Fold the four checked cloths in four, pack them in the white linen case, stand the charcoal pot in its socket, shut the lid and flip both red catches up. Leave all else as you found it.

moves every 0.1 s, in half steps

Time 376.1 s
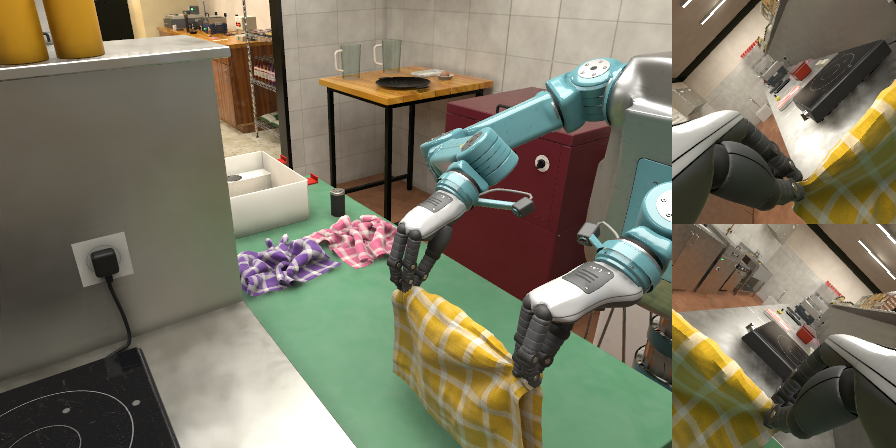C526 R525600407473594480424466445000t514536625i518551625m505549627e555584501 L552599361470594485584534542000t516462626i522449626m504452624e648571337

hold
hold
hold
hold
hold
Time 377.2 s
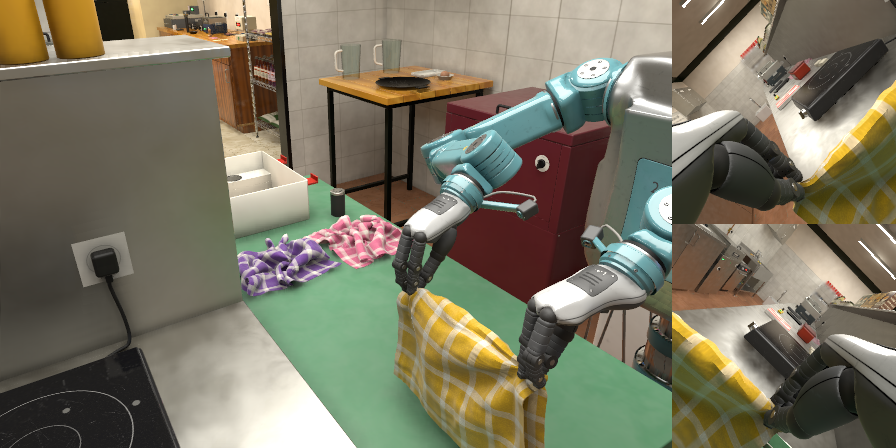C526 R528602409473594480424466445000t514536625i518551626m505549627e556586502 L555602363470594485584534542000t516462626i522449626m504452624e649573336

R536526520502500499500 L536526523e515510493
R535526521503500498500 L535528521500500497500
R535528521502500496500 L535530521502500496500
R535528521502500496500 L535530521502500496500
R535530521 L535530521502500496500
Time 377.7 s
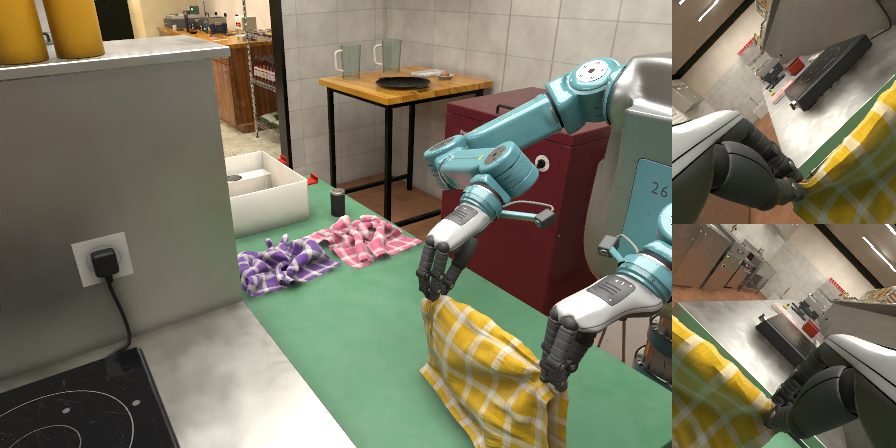C526 R537609414475595481423468444000t514536625i518551625m505549627e559590508 L564609369471595486585532542000t516462626i522449626m504452624e652577336

R533532520503500498500 L533530520502500496500
R532532518 L532530518
R532530518 L532532518500500497500
R530532519502500499500 L532534518500500497500
R530534519502500496500e510510520 L530534519e511514501
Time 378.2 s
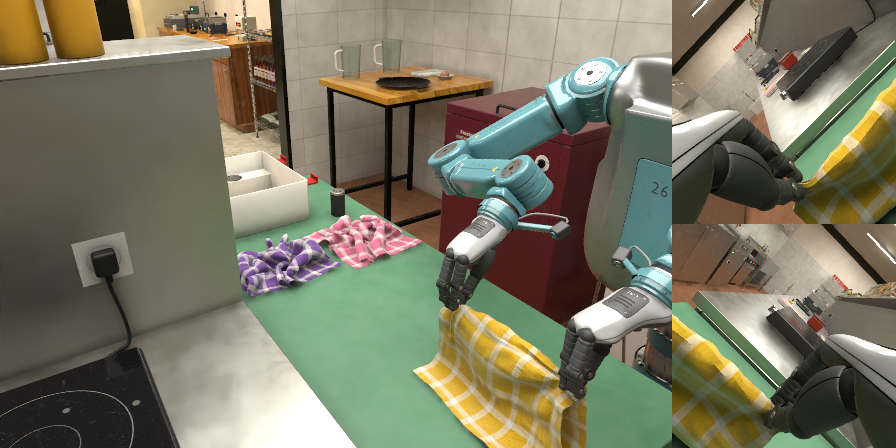C526 R546617419476595483423470444000t514536625i518551625m505549627e562595512 L573617374474596487586530542000t516462626i522449626m504452624e656582336

R530534519e510508520 L530534519500500497500
R530534519502500499500 L530534519
R532534518 L530534519502500499500
R531534516502500499500 L529534518502500499500
R531534516 L531534516
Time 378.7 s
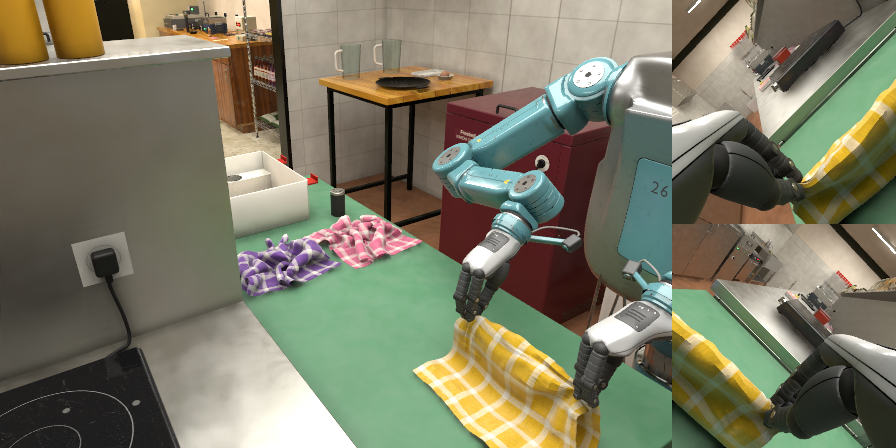C526 R554626424477596484422472443000t514536625i518551625m505549627e566599517 L581626379475596487586528542000t516462626i522449626m504452624e659587337

R530534519 L531534516
R530534519 L530534519
R530534519 L530536519
R529536518 L529536518e511518507
R529536518 L531536516
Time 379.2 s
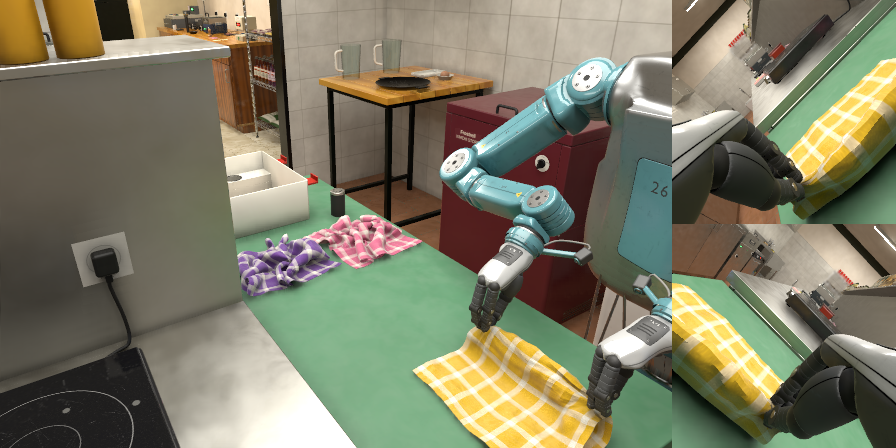C526 R562635429478596484422472443000t514536625i518551625m505549627e571603522 L589636384475596487586528542000t516462626i522449626m504452624e663593339

R529534518 L529534518
R530534519 L530534519
R529532518e514506514 L528532519
R519522511e506502508 L519520511
L507508502
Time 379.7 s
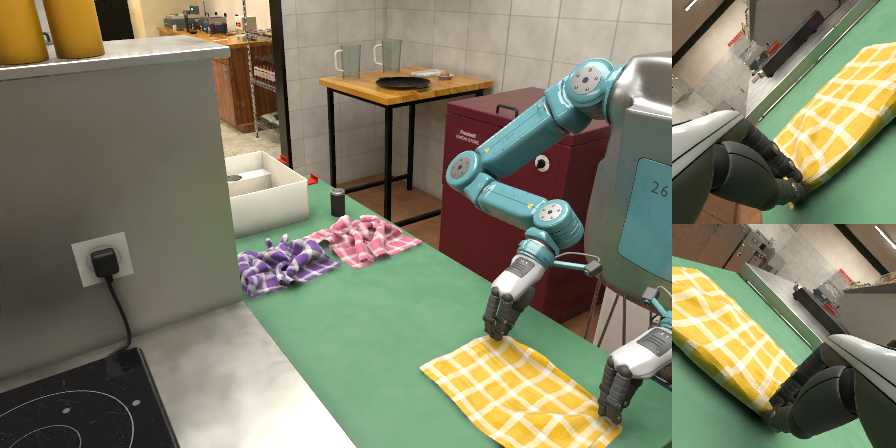C526 R569643434477596484422472443000t514536625i518551625m505550627e575605525 L596644389475596487586528542000t516462626i522449626m504452624e666598341

hold
hold
hold
R502502499502500496500t503521492i502489495m499493495 L498502501502500496500t501479492i498511495m501502498
R503504500504498492500t502504497i502502499m499508500 L498504501504500492500t500496497i499496499m500489501
Rt501486499i502520500m499525501 Lt500516499i500478501m500474502
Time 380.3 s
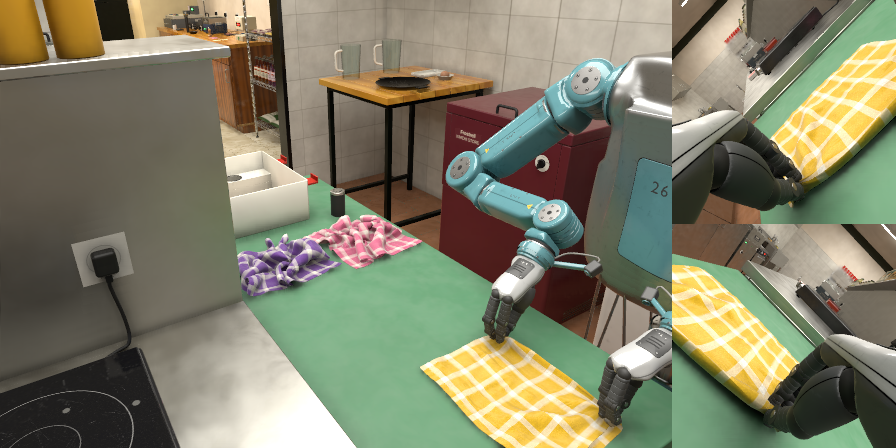C526 R569644434480597485422475443000t515537625i520552625m504552626e575605525 L596644389478597489587525543000t515461625i521447626m504449624e666598341

R500500500502500499500t500478500i501523501m500525500 Lt500524499i500478500m500473501
Rt500479500i501520500m500518498 Lt500524500i500481499m500481499
Rt500489500i500511500m500509498 Lt500512500i500490499m500491499
Rm500504499 Lm500497500
hold
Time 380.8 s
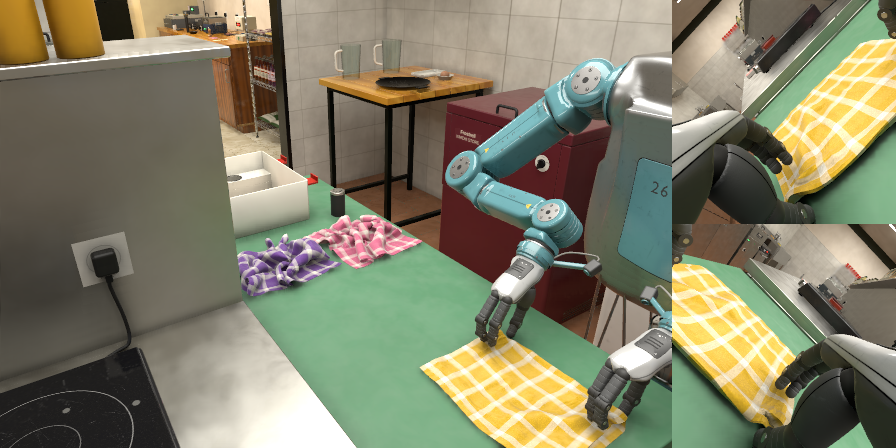C526 R569644434481597486422476442048t515515624i521578626m504578625e575605525 L596644389478597489587524543048t515485624i521422626m504422625e666598341

hold
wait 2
R496466501502494496500 L499466496503508495500
R493434501507486492500 L497434492504516489500e492450468
R491436502508480491500 L495434494504522489500
R492458503508476494500 L492456493503524490500
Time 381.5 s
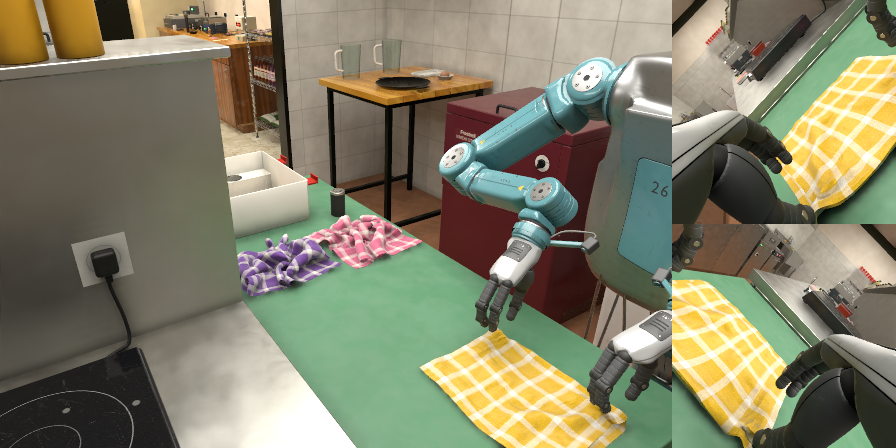C526 R569634434486598488426482435048t515515624i521578626m504579625e570600525 L596634388483598493592518535048t515485624i521422626m504422625e665590336

R492472503506472495500 L489472493501526492500
R493476501505470496500 L485478491501528492500
R493480501506470498500 L481480489499530493500
R493482501506470498500 L479482486501530494500
R491484502506472498500 L475484484501530494500
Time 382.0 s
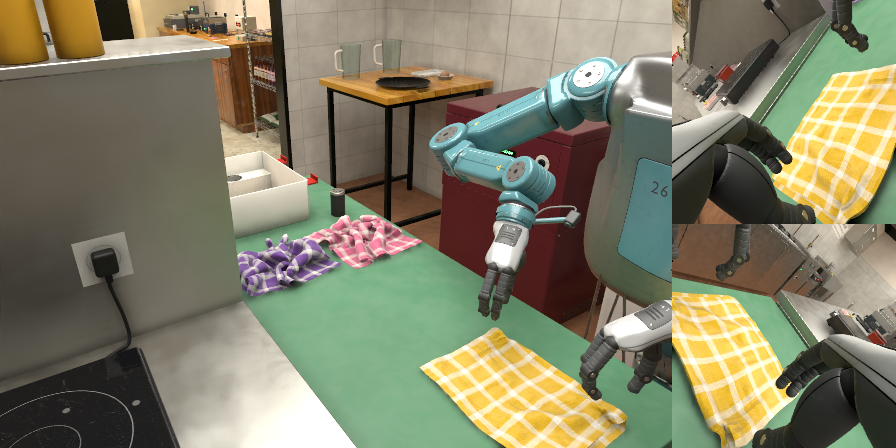C526 R567628434492599491446488417048t515515624i521578626m504579625e565590530 L592628385489599497599511510048t515485624i521422626m504422625e667580331

R491486502505472496500 L472484484501530494500
R493488501505470496500 L469486484501530494500
R493488501506470498500 L467488480501528494500e488460491
R492490499506470498500 L464490477499528493500
R492492499508470497500 L461492477499530493500
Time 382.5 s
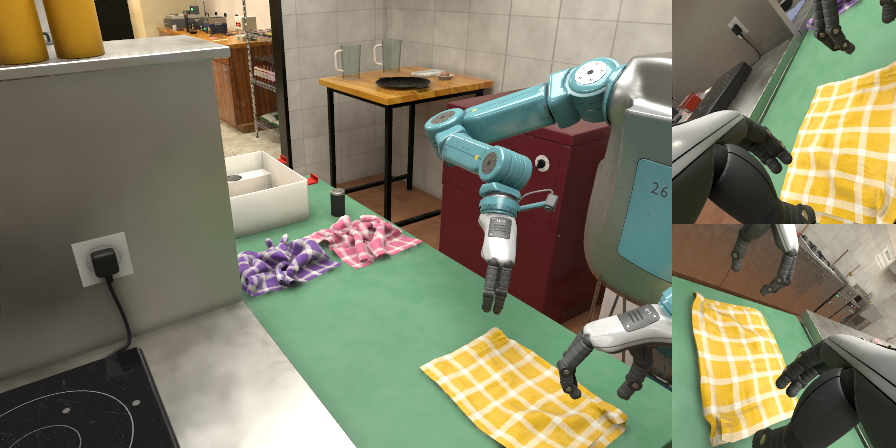C526 R565625435496600494470493405048t515515624i521578626m504579625e562582533 L584625380494600499598506483048t515485624i521422626m504422625e665570328

R493494501506472495500 L457494478501530494500
R494494499505472496500e490476497 L453494476501530494500
R493496498506470498500 L452498474499530493500
R493498498506472498500 L455498475499528496500
R497500500503482498500 L469498484500518497500
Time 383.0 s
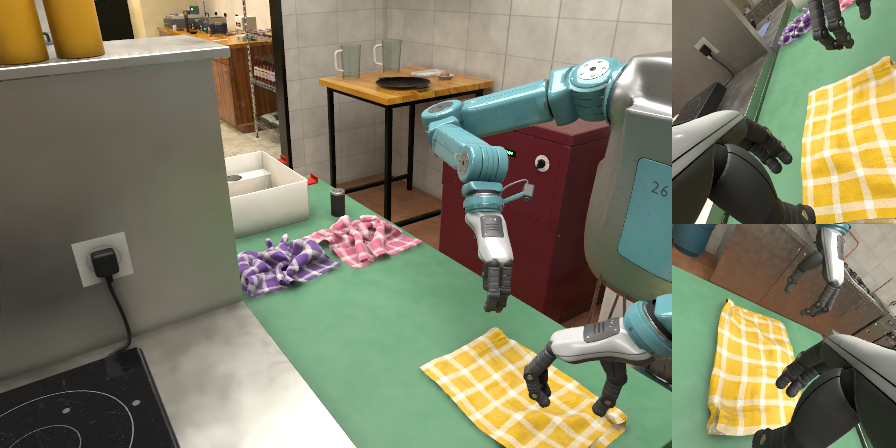C526 R563624435500600500496500400048t515515624i521578626m504579625e559577531 L572624374500600500590500457048t515485624i521422626m504422625e657565330

hold
L500500500
hold
hold
hold
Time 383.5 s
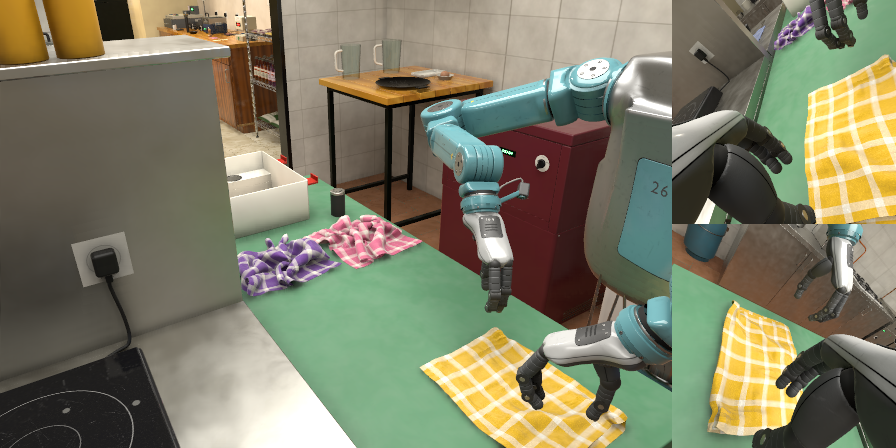C526 R563624435500600500499500400048t515515624i521578626m504579625e559577531 L571624373500600501589500455048t515485624i521422626m504422625e656565331

R510508484500490500500 L488508517498508501500
R521516465500480500500 L476516531498518501500
R525520457500476500500 L471520538500522500500
R526520459500478500500 L473520537500522500500
R527520461500478500500 L474522535500522500500
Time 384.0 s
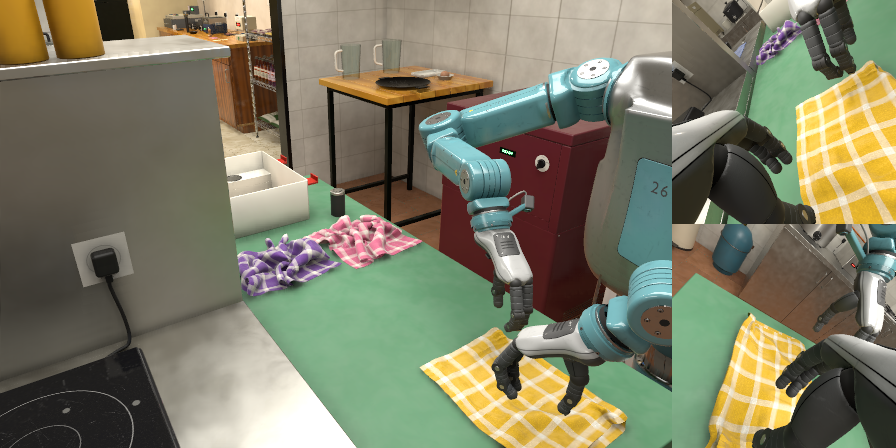C526 R569628426500600500516500401048t515515624i521578626m504579625e557581522 L565628381500600500580500441048t515485624i521422626m504422625e648568336

R527522461500476500500 L476524534500522500500
R525524460498476501500 L479524532500522500500
R525526460498476501500 L481524530498522501500
R526526459500478500500 L481524530500522503500e468514530
R525526457500478500500 L479524532501522502500
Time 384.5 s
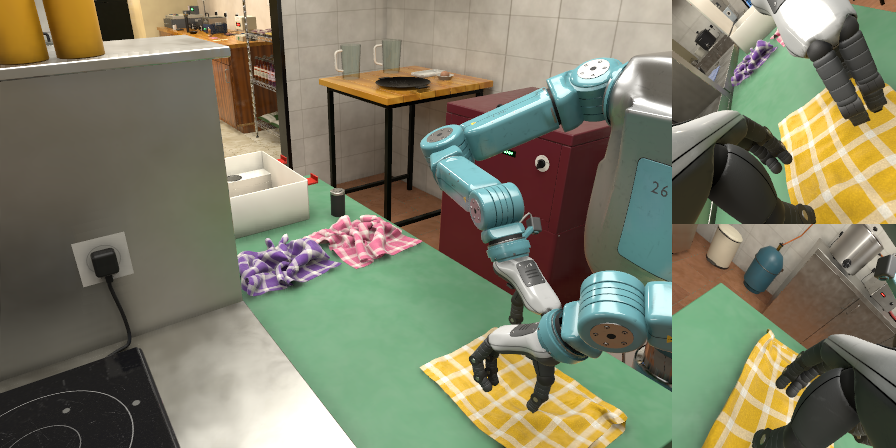C526 R576634415500600500537500407048t515515624i521578626m504579625e556585509 L559634390499600500567500425048t515485624i521422626m504422625e639573344

R523526459500478500500 L482528529500522500500
R521530465500480500500 L487532526500520500500
R512538480500486500500 L493538513500514500500
R504544492 L498542504
R502530499500498500500 L500528500
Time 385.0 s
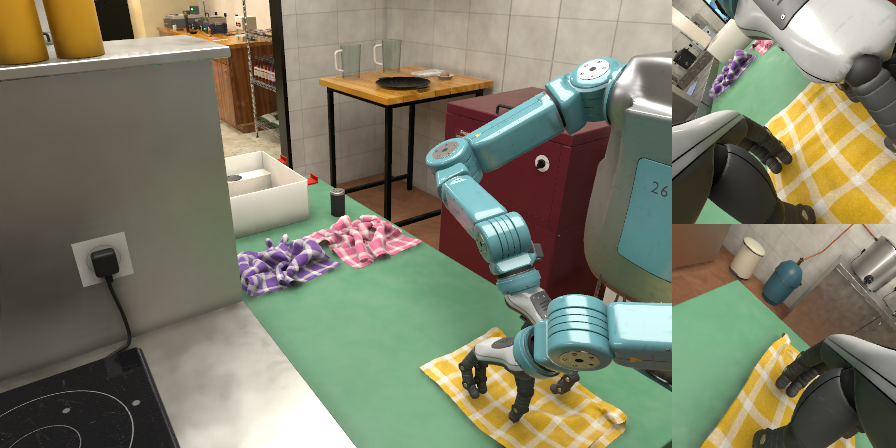C526 R580644409500600500548500413048t515515624i521578626m504579625e558590500 L557644394500600500557500418048t515485624i521422626m504422625e634579352

hold
L500502500
hold
hold
hold
R500504500 L500502500
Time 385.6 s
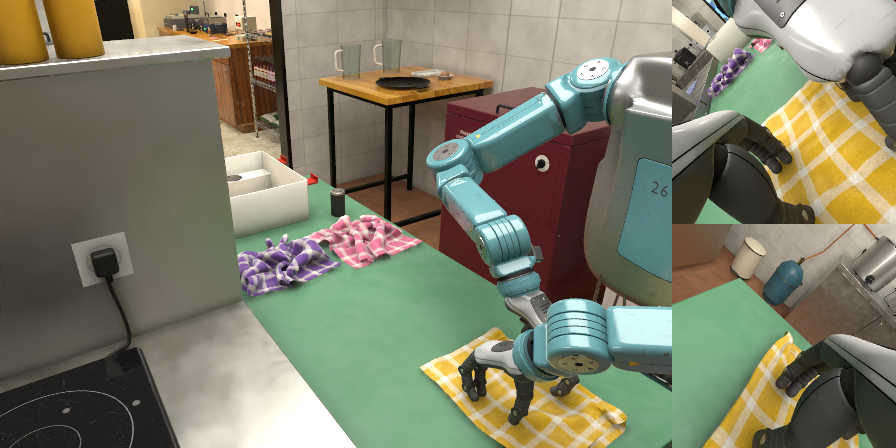C526 R580644409500600500549500413048t515515624i521578626m504579625e559591500 L557645394500600500557500418048t515485624i521422626m504422625e634580352

R500506500 L500504500
R500506500 L500506500
R500506500 L500506500
R500506500 L500506500
R500506500 L500506500
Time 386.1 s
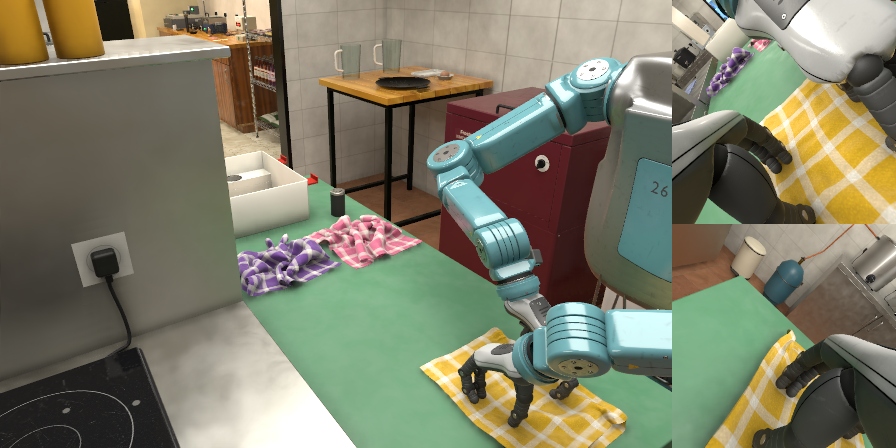C526 R580646409500600500549500413048t515515624i521578626m504579625e559591500 L557646394500600500557500418048t515485624i521422626m504422625e634581352

R500506500 L500506500
L500506500
R498506501i501501499
Rt500501500
Lt500499500
Ri500501500
R500506500500500500500t500503500i500498500m500498500 Lt500496500i500503500m500502500
Rt500505500i500496500m500495500 Lt500494500i500505500m500505500
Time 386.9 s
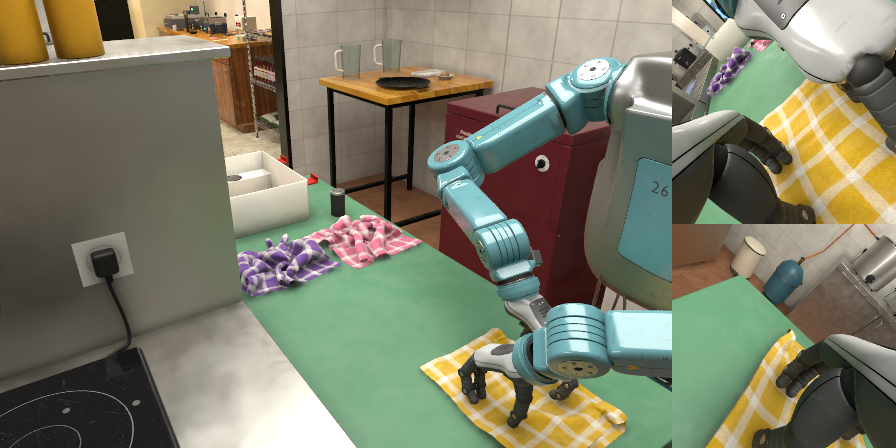C526 R580646409500600500549500413047t515515624i521577625m504578625e559591500 L557646394499600500557500418046t515484624i521423626m504423625e634581353

Li500505500
Rt500505500i500496500m500496500 Lt500495500i500505500m500505500
Rt500505500i500496501m500496501 Lt500495500i500505500m500505500
Rm500496501 Li500505500m500505500
Rt500505500i500496500m500495500 Lt500495500i500506500m500505500
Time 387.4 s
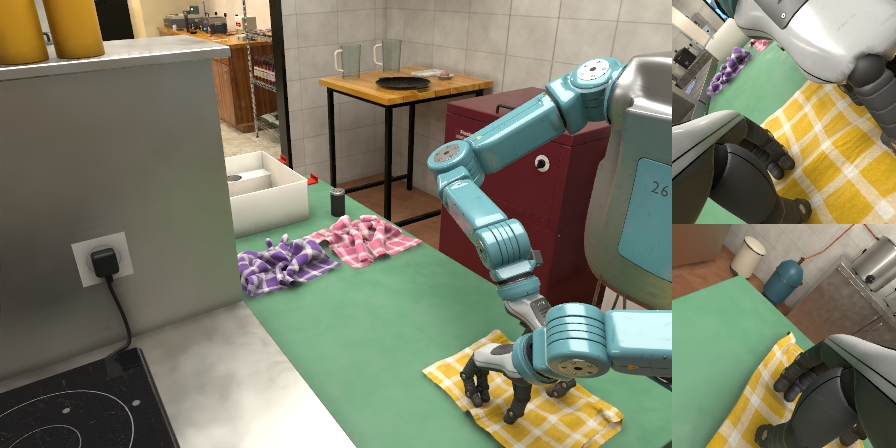C526 R580646409500600500549500413037t515520625i521572626m504571626e559591500 L556646394499600500557500418032t515478625i521431626m504431625e634581353

R500506503t500505500i500494500m500494500 Lt500495500i500506500m500505500
Rt500505500m500494500 Lt500495500i500506500m500505500
Rt500505500i500495500m500495500 Lt500494500i500506500m500505500
Rt500505500i500494500m500494500 Lt500494500i500506500m500505500
R498506501t500506500i500495500m500494500 Lt500494500i500506500m500505500
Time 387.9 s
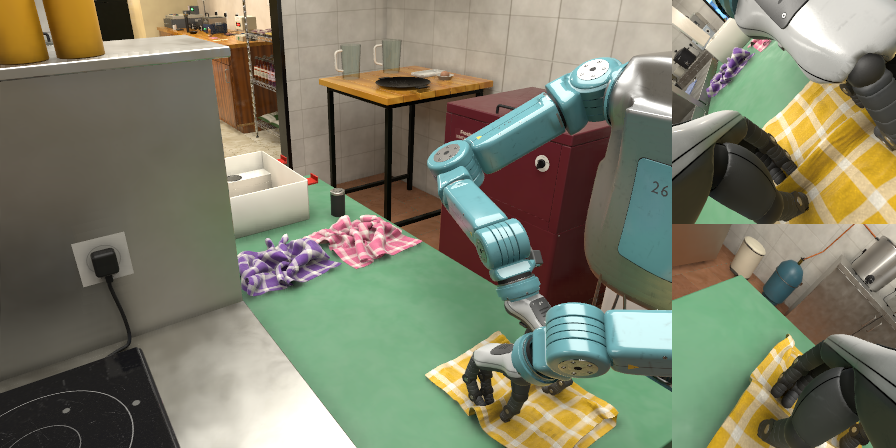C526 R580646409500600500549500413023t515525625i521563626m504563626e559591500 L556646394499600500557500418017t515471625i521439626m504439625e634581353

Rt500506500i500494500m500494500 Lt500494499i500506499m500505500
Rt500506500i500494500m500494500 Lt500494499i500507499m500505500
Rt500506500i500494500m500494500 Lt500494500i500506500m500505500
Rt500506500i500494500m500494500 Li500505500m500505500
Rt500507499i500494499m500494499 Lt500495500i500506500m500505500
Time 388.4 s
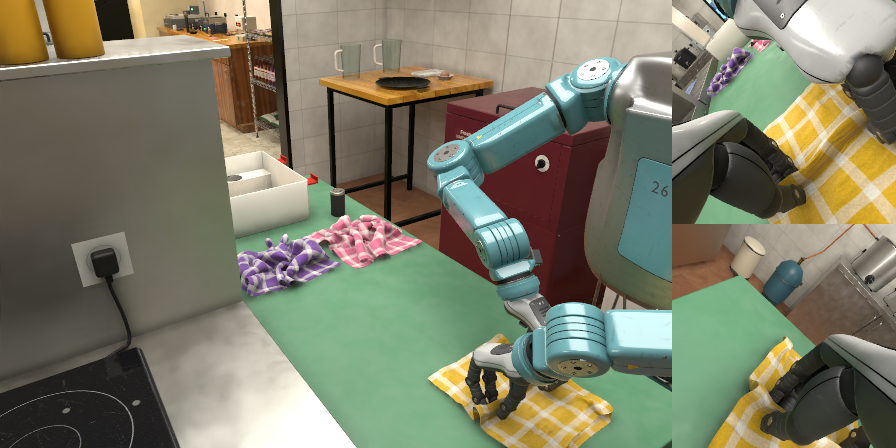C526 R579646409500600500549500413010t515531625i521556626m504555626e559591500 L556646394499600500557500418004t515466625i521446626m504446625e634581353

R501506502t500503499i500493499m500493499 L500508497t500493499i500507499m500505500
Ri500493499m500493499 Lt500496499i500507498m500505500
Ri500493499m500493499 Li500503499
R498506501t502507498i499496498m500497498 L502506496t501487496i499507497m500503498
Rt502515496i499492497m500496497 Lt501478494i498511496m501505497
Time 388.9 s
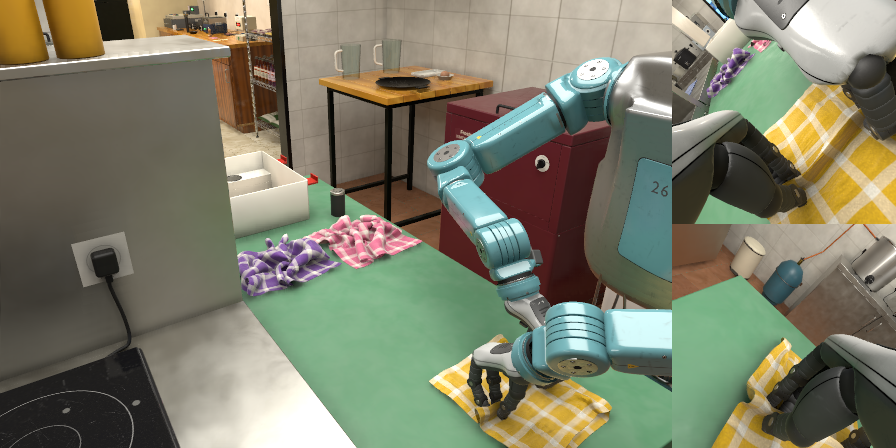C526 R579646409500600500549500413004t514532625i521552626m504549626e559591500 L556646394500600500557500418001t515466625i521451625m504450625e634581353

Rt503522493i498488494m501494496 Lt502473491i498514494m501506496
Rt504523492i498486494m501493496
R501506502t504521493 L500508497m500507496
hold
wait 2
L500506497
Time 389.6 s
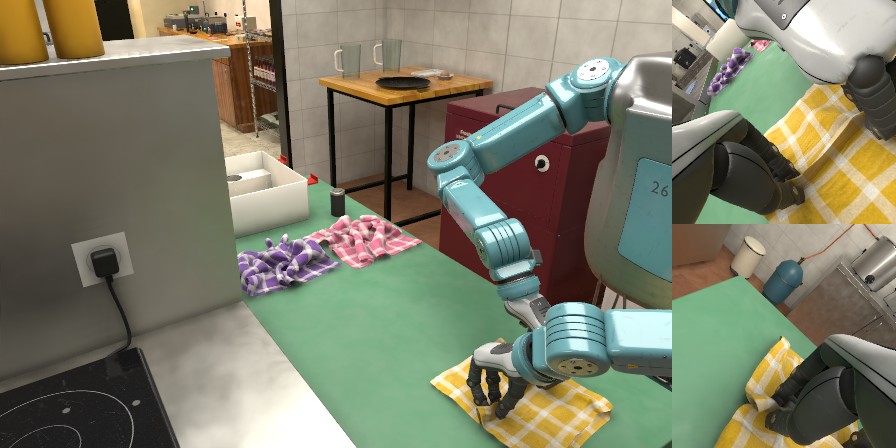C526 R579646409500600500549500413000t512535624i519550625m505550626e559591500 L556646394500600500557500418000t514464625i521450626m503449625e634581353

hold
hold
hold
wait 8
R500484500 L500484497
R499460498 L500460497
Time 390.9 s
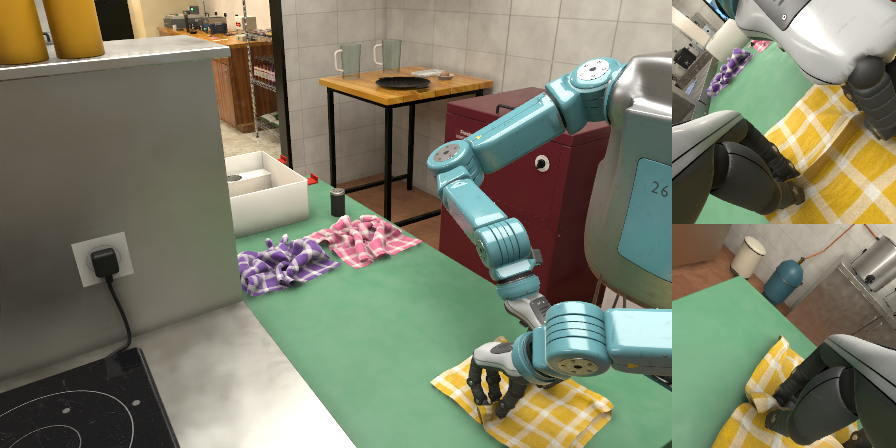C526 R580645409500600500549500413000t512535624i519550625m505550626e559591500 L557645394500600500557500418000t514464625i521450626m503449625e634580352

R498446497500502500500 L499446496i499516493
R499444496 L499444498
R498444494500502500500 L498446497
R498446491502502499500 L496446495499498498500
R497448487 L498446491
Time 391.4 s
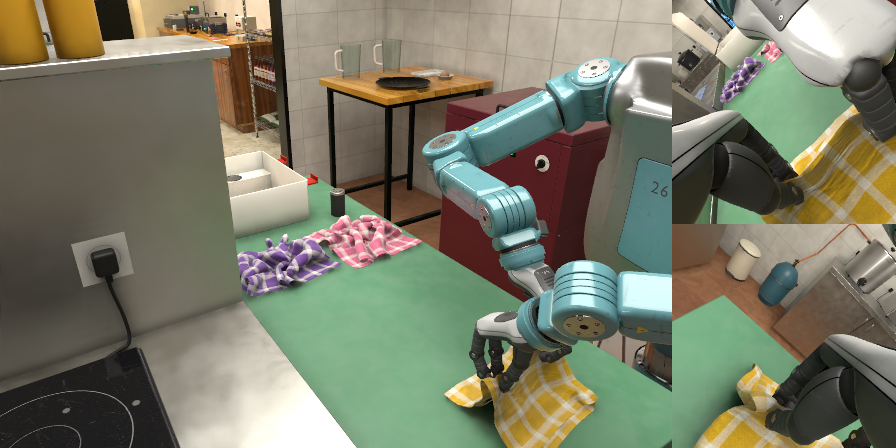C526 R579630408500600500547500412000t512535624i519550625m505550626e556585498 L556630393500600499557500418000t513464625i518449626m503449625e634573349

R496446482 L497444487e500466487
R497446480500502500500 L497446480e501466489
R496446475 L496448475500498500500
R496448472 L496450472
R498454471500502500500 L498452471
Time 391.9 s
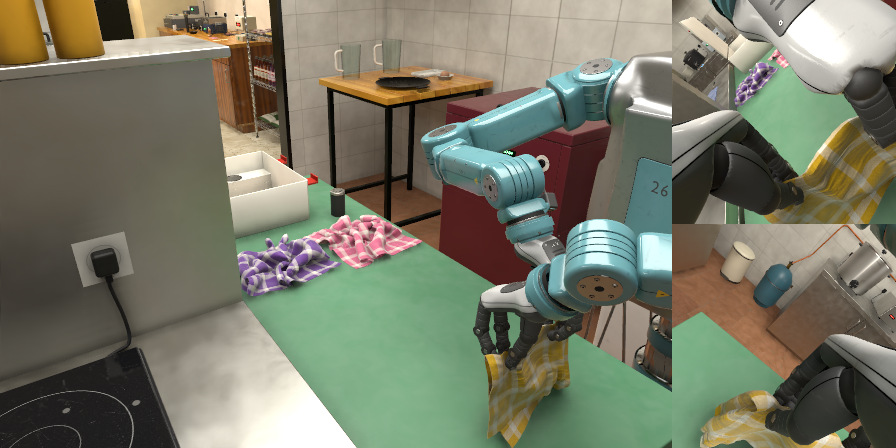C526 R578616402500600501546501411000t512535624i519550625m505550626e554579492 L555616388500600499558499419000t513464625i518449626m503449625e635565346

R496458470 L498458468
R498462466 L500462467502498499500
R502466463 L500468464
R505468461 L503468462
R505470458 L505468458
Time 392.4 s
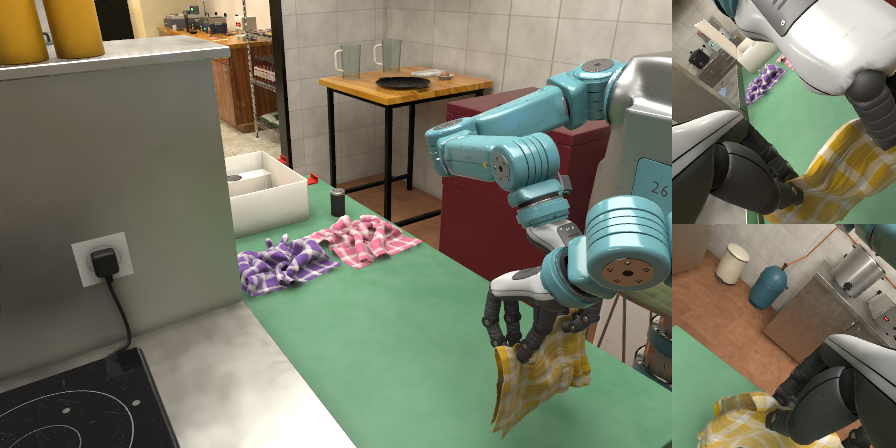C526 R578606393500600501546501411000t512535624i519550625m505550626e554573482 L555606379501600500559500419000t513464625i518449626m503449625e636561343

R507472454 L508472453
R509474450 L509474450500498500500
R511476446 L511476446e516482485
R514480443e518476448 L511480443
R513484446 L511484446
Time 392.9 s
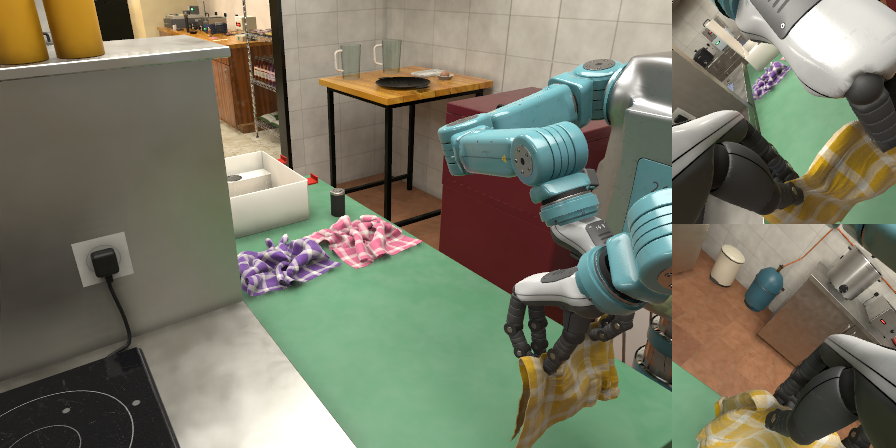C526 R581600379500600501546501411000t512535624i519550625m505550626e558568468 L558599365501600500560500420000t513464625i518449626m503449625e640557340

R508490465 L508490465
hold
hold
hold
hold
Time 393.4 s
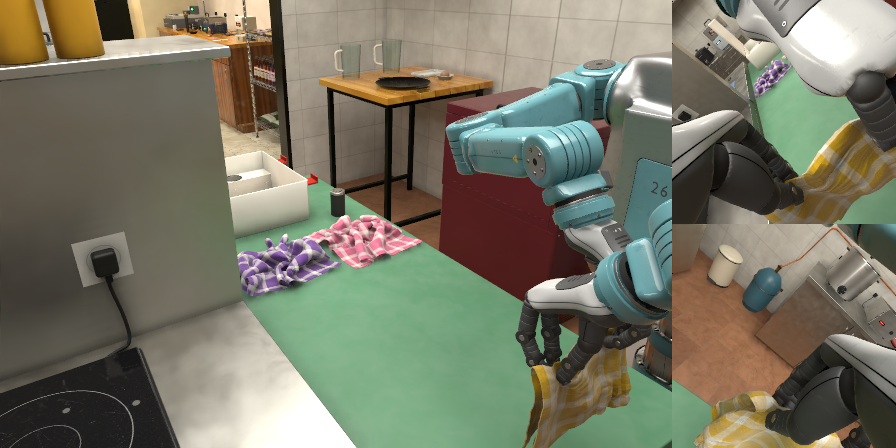C526 R582598375500600501546500411000t512535624i519550625m505550626e560566464 L559598361501600500560500420000t513464625i518449626m503449625e641557339

hold
hold
B500498500
B500493500
B500487500
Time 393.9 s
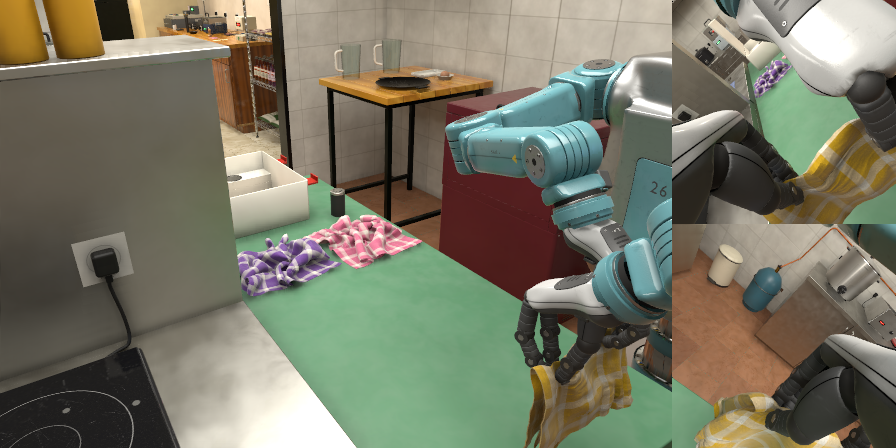C526 R581598376500600501546501411000t512535624i519550625m505550626e559566465 L559598362500600500560500420000t513464625i518449626m503449625e640557340

B500482500
R498500501 L498500501 B500476500
B500471500
B500466500
B500461500
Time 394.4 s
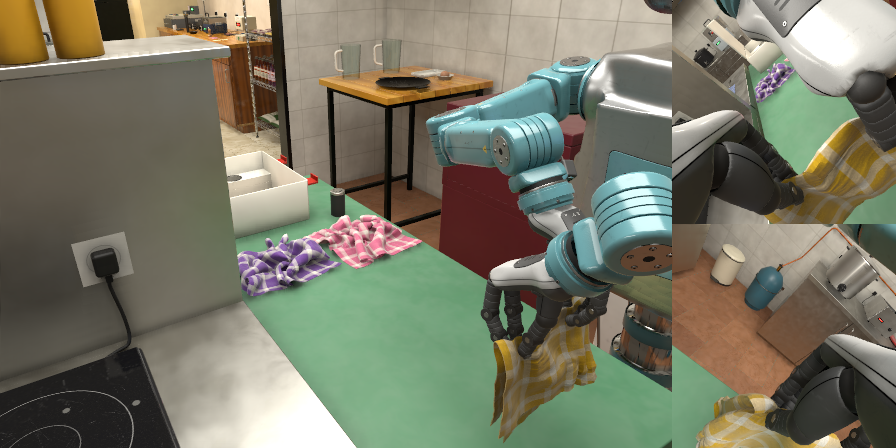C526 R574598388500600501546501411000t512535624i519550625m505550626e552566477 L551598374501600500560500420000t513464625i518449626m503449625e633557352

B500457500
B500453500
B500449500
B500445500
B500441500
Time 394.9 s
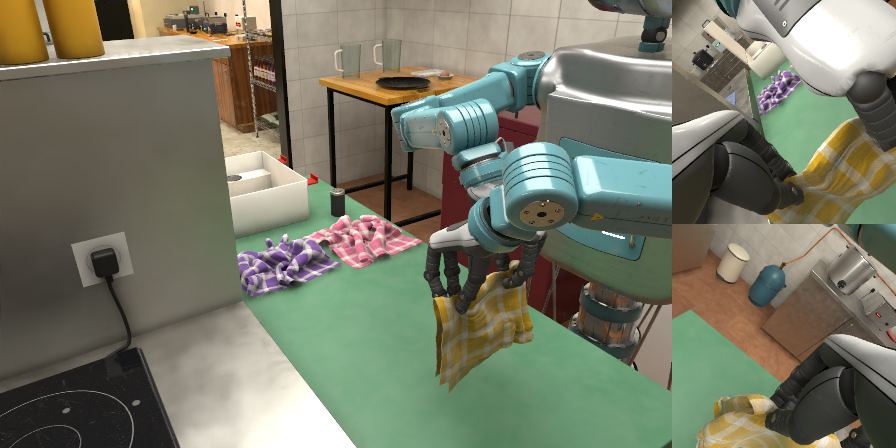C526 R560598411500600501546501411000t512535624i519550625m505550626e538566500 L537598397501600500560500420000t513464625i518449626m503449625e619557375

B500438500
B500435499
B500433499
B500432500
B500430500
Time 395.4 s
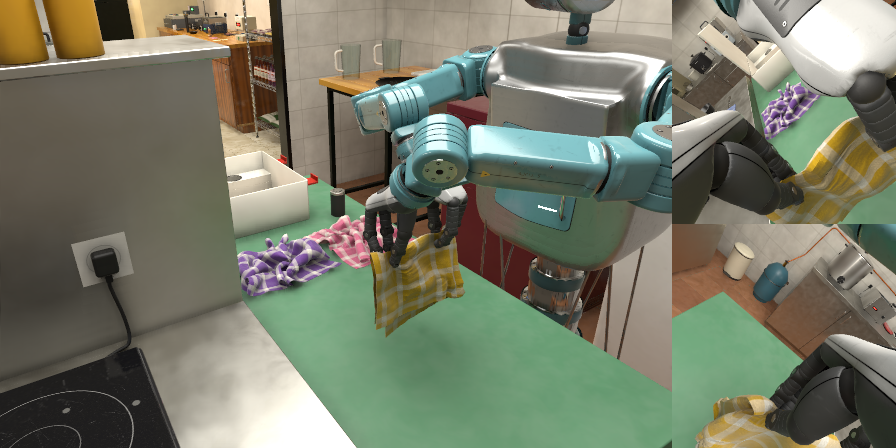C526 R540598442500600500545500411000t512535624i519550625m505550626e519566531 L518598428501600500560500420000t513464625i518449626m503449625e599557406

B500428500
B500428500
B500428500
B500428500
B500428500
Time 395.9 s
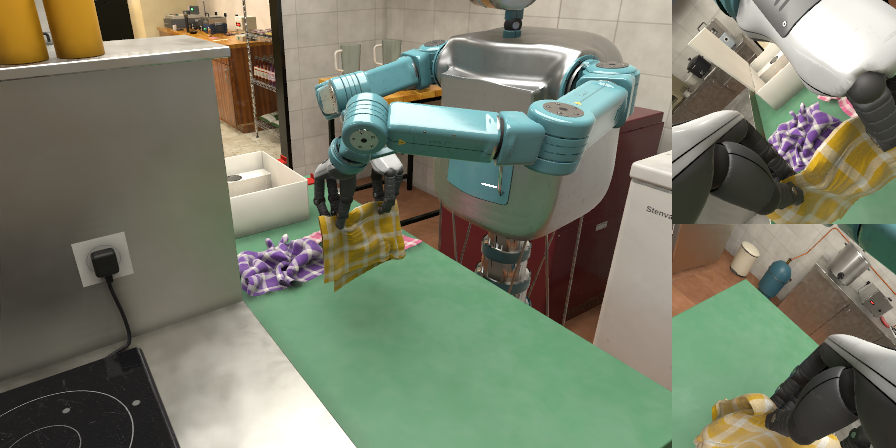C526 R519598476500600501545500411000t512535624i519550625m505550626e498566566 L497598463501600500560500420000t513464625i518449626m503449625e578557441

B500429500
B501431500
B501432500
B500434500
B500437500
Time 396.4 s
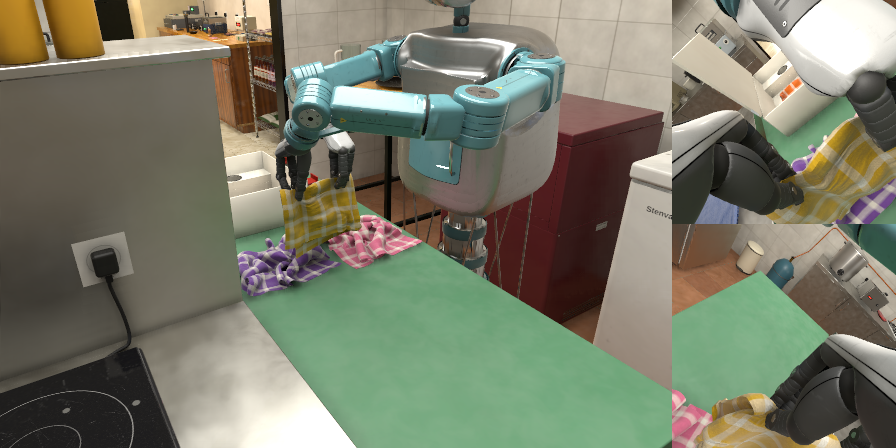C526 R499598509500600500545500411000t512535624i519550625m505550626e477566598 L476598495501600500560499420000t513464625i518449626m503449625e558557473

B500440499
B500444499
B500447500
B500451500
B500455500
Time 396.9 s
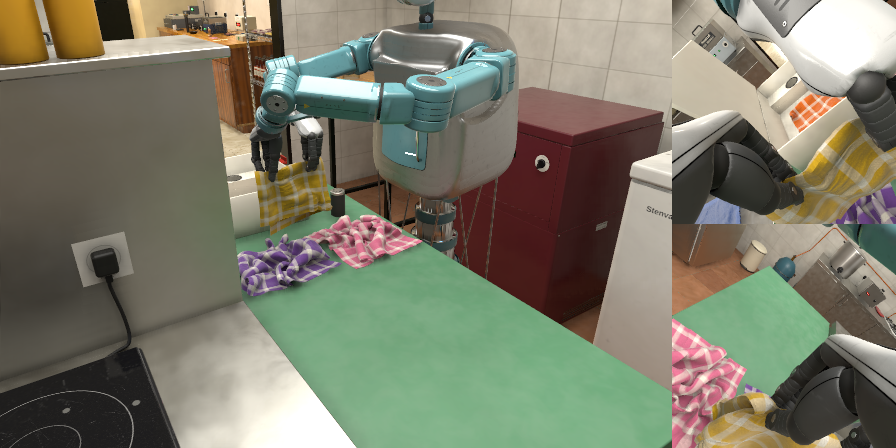C526 R483598536500600500545500411000t512535624i519550625m505550626e461566625 L460598522501600500559499420000t513464625i518449626m503449625e542557500

B500460500
B500464500
B500469500
B500474500
B500480500
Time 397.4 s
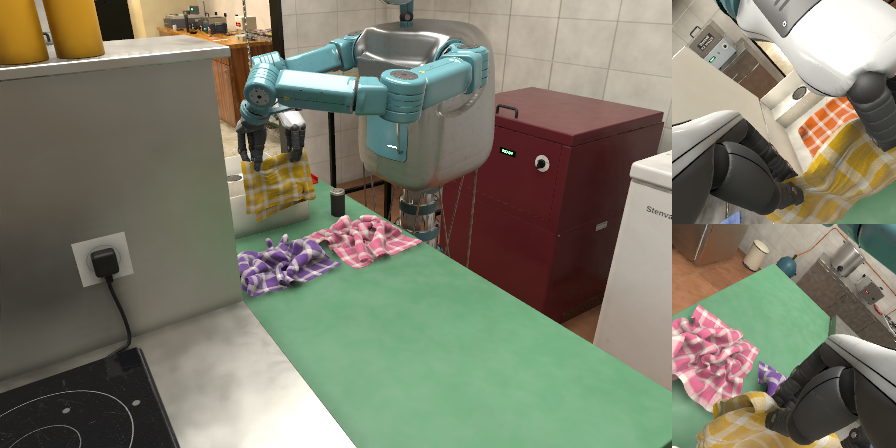C526 R473598552500600500545500411000t512535624i519550625m505550626e451566641 L450598538501600500559499420000t513464625i518449626m503449625e532557516

B500485500
B500490500
hold
hold
hold
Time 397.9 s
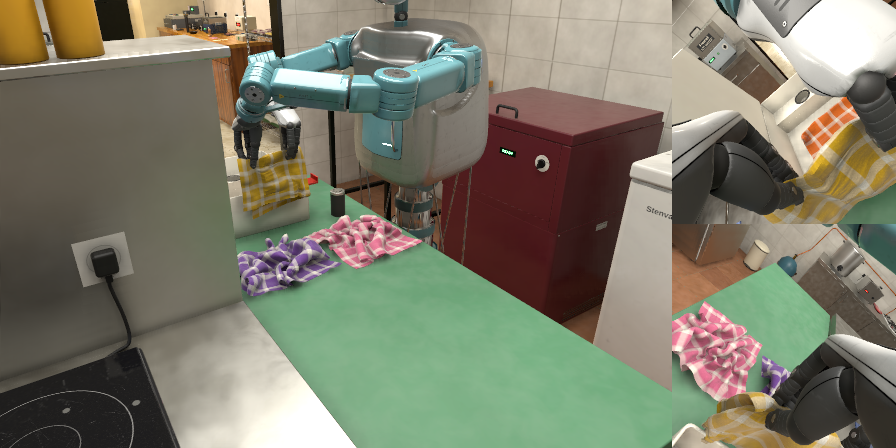C526 R470598556500600500545500411000t512535624i519550625m505550626e449566645 L448598542501600500559499420000t513464625i518449626m503449625e529557520

hold
hold
hold
hold
hold
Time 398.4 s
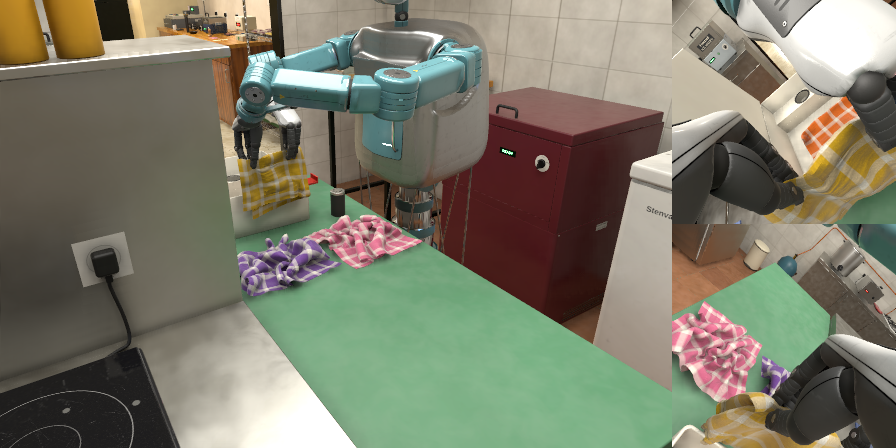C526 R470598556500600501545500411000t512535624i519550625m505550626e449566645 L448598542501600500559500420000t513464625i518449626m503449625e529557520

hold
hold
hold
hold
hold
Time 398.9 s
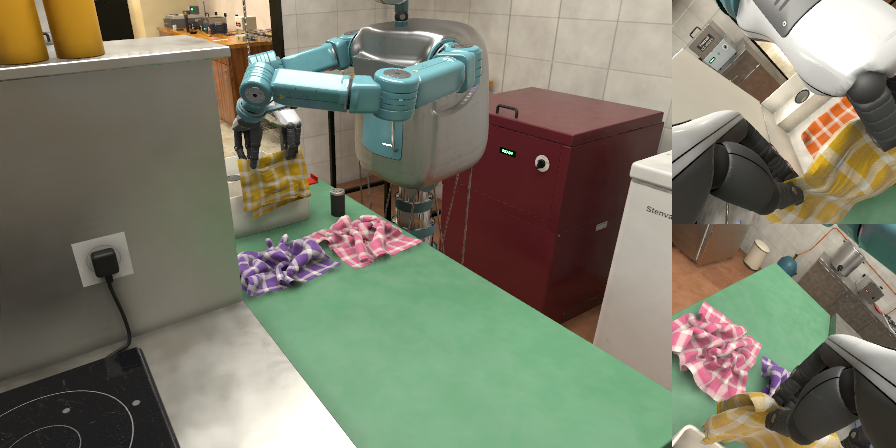C526 R470598556500600500545500411000t512535624i519550625m505550626e449566645 L448598542501600500559500420000t513464625i518449626m503449625e529557520

hold
hold
hold
hold
hold
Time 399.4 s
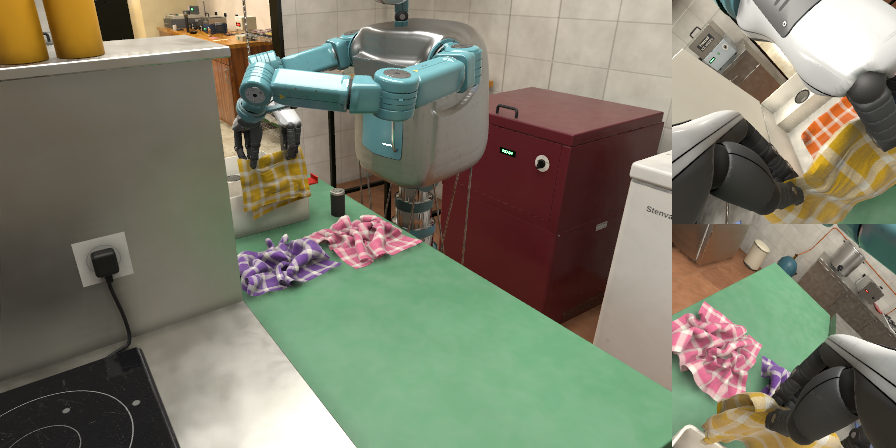C526 R470598556500600500545500411000t512535624i519550625m505550626e449566645 L448598542501600500559500420000t513464625i518449626m503449625e529557520

hold
hold
hold
hold
hold
